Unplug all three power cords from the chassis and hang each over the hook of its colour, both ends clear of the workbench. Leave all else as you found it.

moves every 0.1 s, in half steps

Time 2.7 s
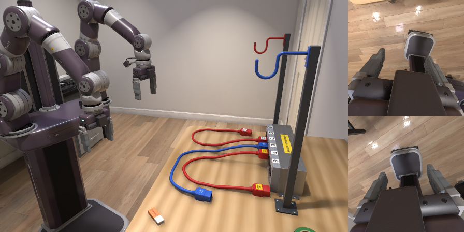C522 R427604448500600501442500419094e381495455 L466577509499600500441500419094e411486533

R497498501 L497498501500500500460
R497494498499498497500 L499496497498500499460
R492488494499494494500 L503490492494502494460
R483474486498486492500 L507482483491504489483
R473458479497478486500 L510472475485504483500
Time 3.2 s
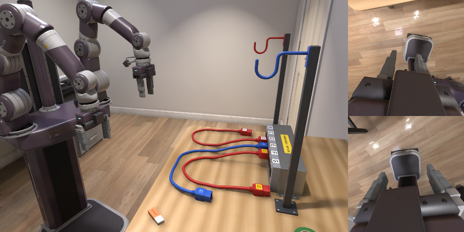C522 R425600446505600500448502415094e377493455 L467575507504600495440499420044e409486534

R467448473495472482500 L514464468480506479500
R464442471495468479500 L516460465478508475500
R464438468493468478500 L517460463476508474500
R464438468490468479500 L518458462476506474500
R465442469489468481500 L518456462477506473500
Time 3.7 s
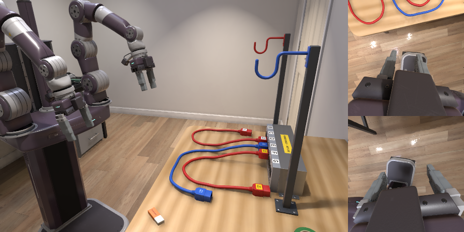C522 R417587439523597498471505404094e353487458 L472566498523595477435497424044e400485538

R467444470490470483500 L518456462476508472500
R472456477490478486500e459502518 L518458462476508472500e476492510
R482470483491486492500 L520458463477506473500
R492482490493492496500 L520458463479506474500
R496494495498496499500 L519460465481506475500
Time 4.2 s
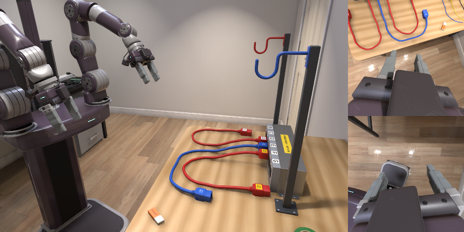C522 R411576434535594496490500401094e340485464 L477554488544578456430499429044e394484541

R498498499 L513466473483504479500
L510478482488502485500
L504488491494502491500
hold
hold
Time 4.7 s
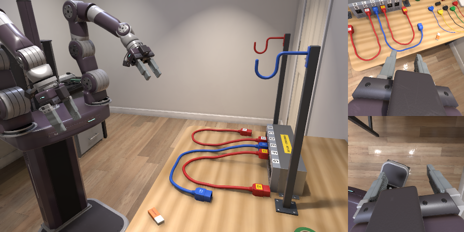C522 R411576434534594497490500400094e340485464 L479550484550571450429501430044e392485542

hold
L500498500 B504501503
B513504511
B526508521
B539512532
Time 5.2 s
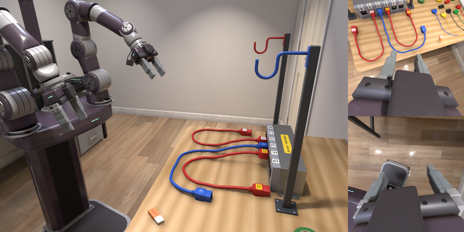C522 R420576434535594498494500400094e347485462 L486549487552570452432501427044e396485541

B549516540
B556519546
B560520549
B561521550
B558520548
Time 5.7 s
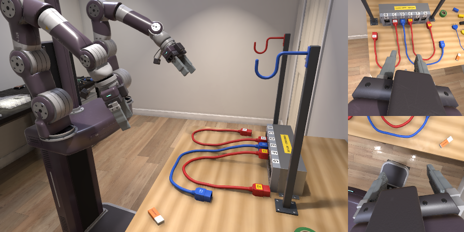C522 R463577437534594504511500401094e383485452 L519550500559571461445501417044e419485538

B553517544
B544514536
B533510527
B519506516
hold
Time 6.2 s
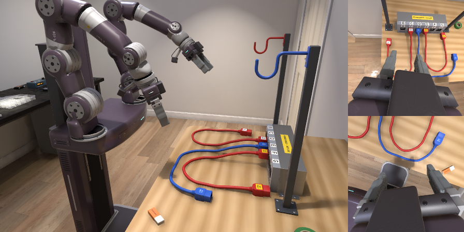C522 R488577442533594507521500402094e410485449 L537550511563571467454500411044e435485539

hold
hold
hold
hold
hold
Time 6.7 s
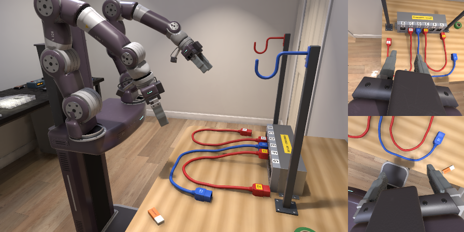C522 R487577442534594507521500402094e411485449 L537550511563571468454501411044e435485539

hold
hold
L504506491
L513518480501498503500
L526536462503496507500
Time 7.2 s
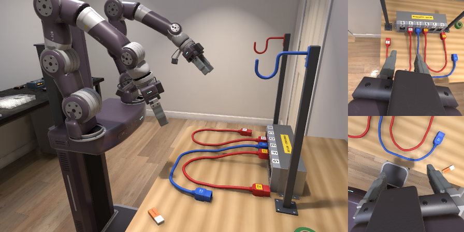C522 R487576442534594507521500402094e410485449 L538552508562572469454500411044e438485539

L535548449503496509500
L541556436503496509500
L542560430502494511500
L542562427502494511500
L542564427503494509500
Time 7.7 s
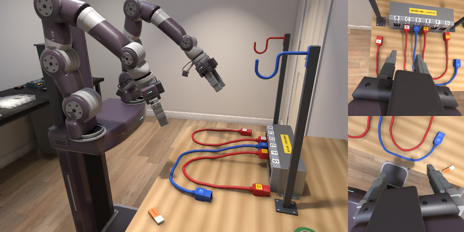C522 R487577442534594507521500402094e410485449 L548566493556578474458499409044e460485532

L544562428502496508500
L542562430502496508500
L542564430503494509500
L542564430503494509500
L542562430503494509500
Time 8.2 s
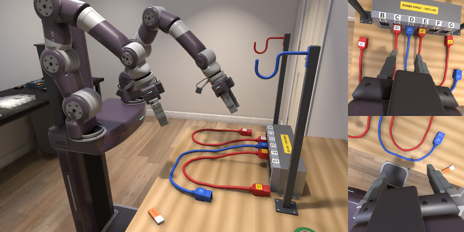C522 R487577442534594507521500402094e410485449 L560585473549585480463499407044e482495516

L541562431503494509500
L543562433503494509500
L543562433503494509500
L541558436502494508500
L535552441503494507500
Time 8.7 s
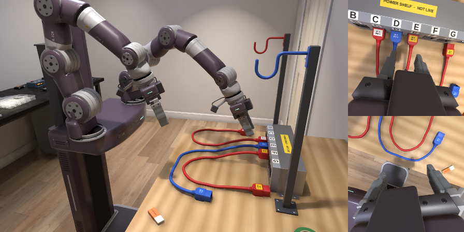C522 R488577442534594507521500402094e410485449 L571602455542590486469500405044e497513501

L527538456502496504500
L517524471501498503500
L509508487
hold
hold
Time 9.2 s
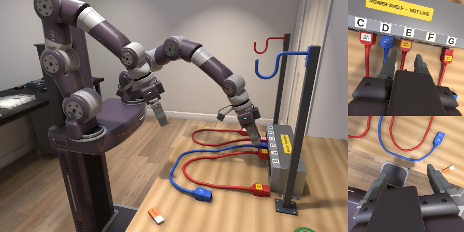C522 R487577442534594507521500402094e410485449 L574606449540591488470500405044e502523495

L499498502
hold
hold
L498496503
hold
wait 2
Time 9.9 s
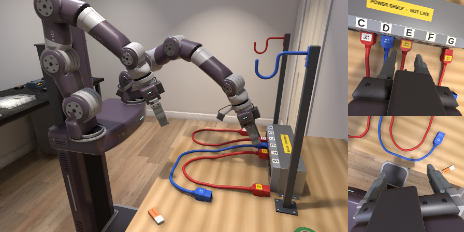C522 R487577442534594507521500402094e410485449 L574606450540591487470500405044e502522495

L502506501
L506516499
L514532497
L519546496
L522552496
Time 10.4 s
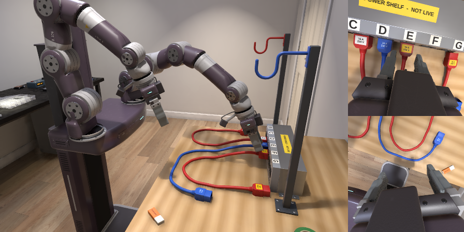C522 R487577442534594507521500402094e410485449 L577614449540591488470500404044e505528494

L521550495
L515538496
L510524499
L504510501
hold
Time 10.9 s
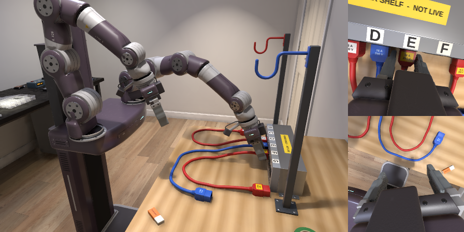C522 R487577442534594507521500402094e410485449 L581622448540591488470500405044e508537492

hold
L499498502500500500460
L499498502500500500460
L499498502500500500467
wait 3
L492496494500492500500
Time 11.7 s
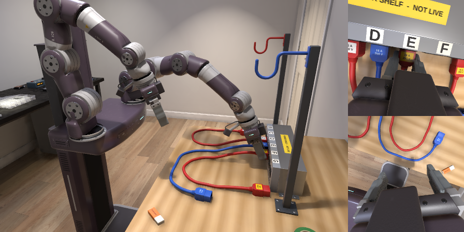C522 R487577442534594507521500402094e410485449 L581622448540591488470500405033e508537492

L487496491500488500500
L487496505498504499500
L492496519500520500500
L488496507502504501500
L484496492502482501500
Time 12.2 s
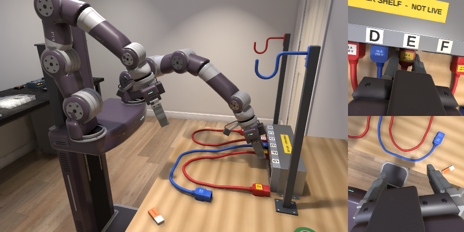C522 R488577441534594508521500402094e410485449 L580622448540591487468500405033e508535493

L486496503500496500500
L490496518499518502500
L487496505502504501500
L483496493502482501500
L486496503499496502500
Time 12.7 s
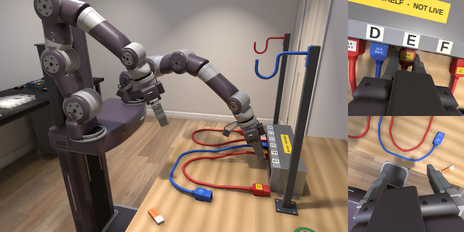C522 R488577442534594507521500402094e410485449 L580622448541590489473500404033e507536492

L490496518499518502500
L486496507502504501500
L481496492502480501500
L479494495502488501500
L476494508499506502500
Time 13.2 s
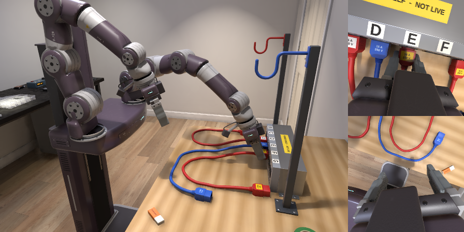C522 R488577442533594507521500402094e410485449 L579622448542590489474500403033e507535492

L472494513501510503500
L467494514
L463496511
L469498510
hold
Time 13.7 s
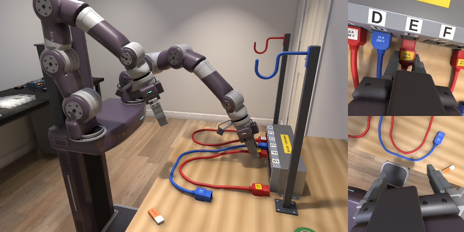C522 R487576442534594507521500402094e410485449 L574621450541591487470500405033e505530493

L499504502
hold
hold
hold
hold
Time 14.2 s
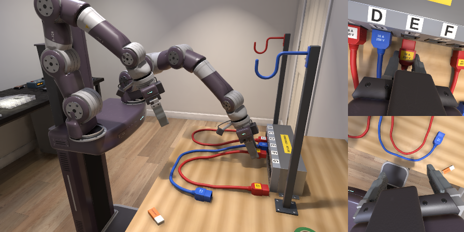C522 R487577442534594507521500402094e410485449 L574622450540591488470500405033e505531493

L497496501
hold
hold
hold
L496510495
L493524488
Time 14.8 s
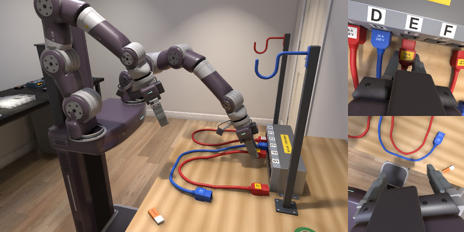C522 R487577442534594507521500402094e410485449 L574622450540591488470500405033e505531493

L491536482
L492536480
L493530486
L496520492
L497510498
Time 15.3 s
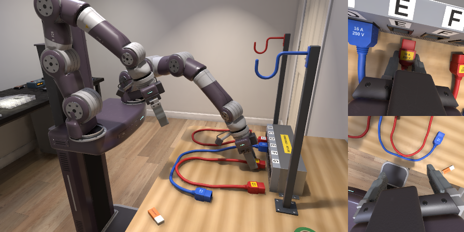C522 R487577442534594507521500402094e410485449 L572631445540591488470500405033e506538489

L498504499498500499511
hold
hold
L499498502
hold
hold
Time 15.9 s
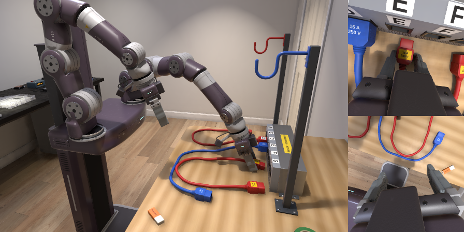C522 R487577442534594507521500402094e410485449 L572632445540591487470500405044e506539489

hold
L499484502
L498466503
L497438505
L498420511
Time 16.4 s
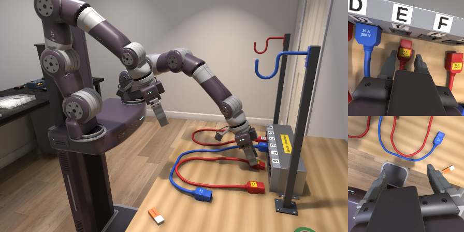C522 R487577442534594507521500402094e410485449 L572623446540591487470500405044e504534490

L507414526
L516426544
L525450563
L529474572
L524490562
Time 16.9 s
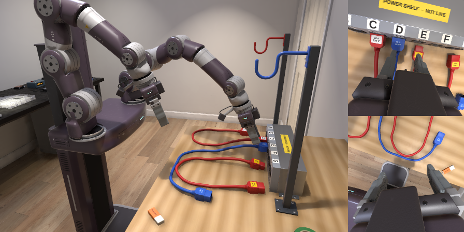C522 R487577442534594507521500402094e410485449 L578610459540591487470499405044e504522499

L517496543
L507500522
hold
hold
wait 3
L500498500
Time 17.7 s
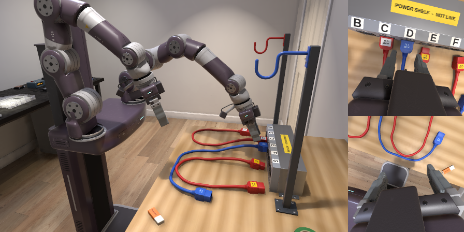C522 R487577442534594507521500402094e410485449 L579610463540591487470500405044e505522502

hold
hold
hold
L503510499
L509522497
L518540495
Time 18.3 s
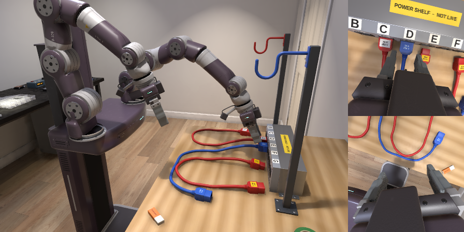C522 R487577442534594507521500402094e410485449 L580612462540591487470500405044e507524501

L523548494
L521544495501500498500
L514530497
L506512499
L502502501
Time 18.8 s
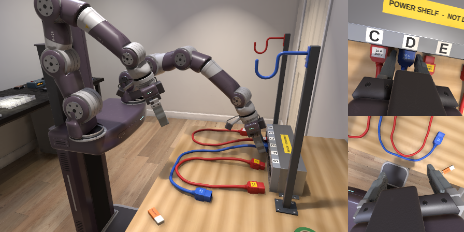C522 R487577442534594507521500402094e410485449 L585622461540591488470501405044e511533499

hold
L499498502498500499460
L499498502498500499460
L497498501500500500467
hold
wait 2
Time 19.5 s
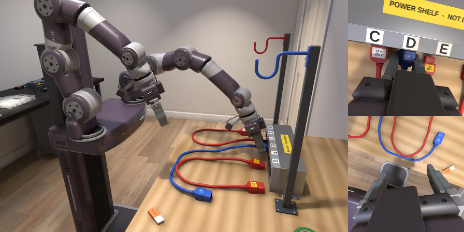C522 R487577442534594507521500402094e410485449 L585622461541591487470500405033e511533499

L490496493500492500500
L484496492500488500500
L487496505500504500500
L490496518500520500500
L487496505500506500500
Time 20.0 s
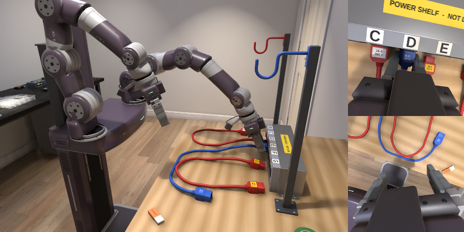C522 R488577442533594507521500402094e410485449 L585622461541590486467500406033e510532500

L484496492502482501500
L486496503502496501500
L490496515499518502500
L487496505502504501500
L483496493502482501500
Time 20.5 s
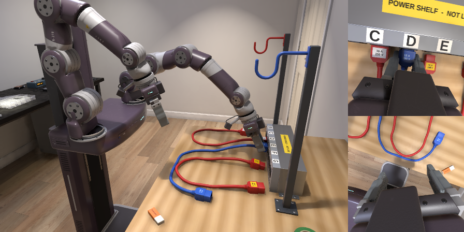C522 R488577441534594507521500402094e410485449 L585622461541590487468500405033e510532500

L486496503500496500500
L489496517499518502500
L486496507502504501500
L481496492502480501500
L479496495501488503500
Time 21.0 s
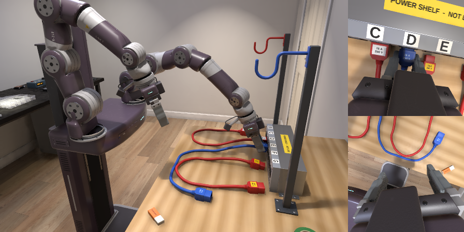C522 R488577442534594507521500402094e410485449 L584622461542590489474500404033e509532499

L477494506501508503500
L472494513
L465494513502504501500
L463496511
L470498509
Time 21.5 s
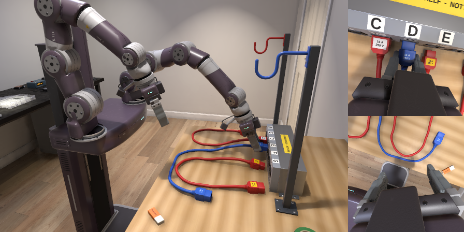C522 R487577442534594507521500402094e410485449 L580621463542590487470500405033e508528500

hold
hold
hold
hold
hold
